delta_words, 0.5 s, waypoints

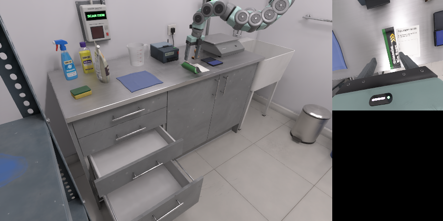R 175 436 1231, -11 99 12, 82 2 57, 78. Base. Camera 1457, 1 58 81, 100 -2 0

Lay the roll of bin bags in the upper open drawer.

R right 8 down 12 away 17 tipaway 1 tipright 1 close 10
